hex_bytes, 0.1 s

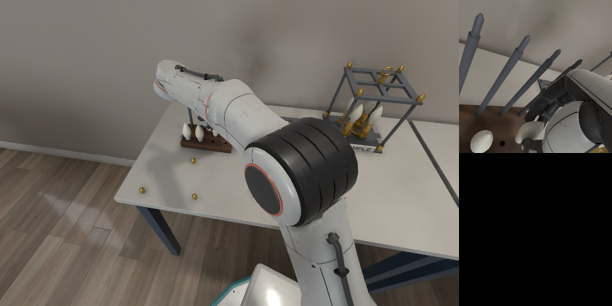R -55 529 601, 4 100 4, 69 -6 72, 24, tips 21 42 176, 34 88 178, 9 87 178, -14 58 83, -30 58 75. Base. Head 27 49. Camera 1487, 0 76 65, 100 0 0

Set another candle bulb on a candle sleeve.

73F82272E8078196C9EEF80680D7F97F77F27F58017F37FC7FB8077EC800800800800800800800800
